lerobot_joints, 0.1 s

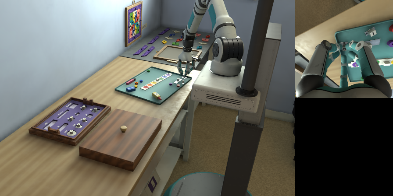R joints 58 48 97 0 35 -72, 358 -467 45, 0 0 -100, 97 23 0, 26, tips 0 -20 146, 20 -7 146, 13 17 146, -13 17 146, -20 -7 147. Torso joints 733. Base. Camera -74 1402 866, 30 -83 -48, -93 -37 4
{"j1.pos": 57.6, "j2.pos": 48.2, "j3.pos": 96.8, "j4.pos": 0.5, "j5.pos": 35.0, "j6.pos": -71.6, "grip.pos": 16, "thumb_x.pos": 0.0, "thumb_y.pos": -20.5, "thumb_z.pos": 146.2, "index_x.pos": 20.0, "index_y.pos": -6.6, "index_z.pos": 146.4, "middle_x.pos": 12.5, "middle_y.pos": 17.1, "middle_z.pos": 146.1, "ring_x.pos": -12.6, "ring_y.pos": 17.2, "ring_z.pos": 146.1, "little_x.pos": -19.8, "little_y.pos": -6.6, "little_z.pos": 146.7, "t1.pos": 732.7, "forward.pos": 0.0, "left.pos": 0.0, "turn_left.pos": 0.0}

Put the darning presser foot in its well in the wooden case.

{"j1.pos": 57.6, "j2.pos": 48.7, "j3.pos": 96.8, "j4.pos": 0.5, "j5.pos": 34.5, "j6.pos": -71.6, "grip.pos": 17, "thumb_x.pos": 0.0, "thumb_y.pos": -21.3, "thumb_z.pos": 146.6, "index_x.pos": 20.1, "index_y.pos": -6.6, "index_z.pos": 146.4, "middle_x.pos": 12.4, "middle_y.pos": 17.1, "middle_z.pos": 146.1, "ring_x.pos": -12.4, "ring_y.pos": 17.1, "ring_z.pos": 146.1, "little_x.pos": -20.0, "little_y.pos": -6.6, "little_z.pos": 146.6, "t1.pos": 732.7, "forward.pos": 0.0, "left.pos": -0.1, "turn_left.pos": 0.0}
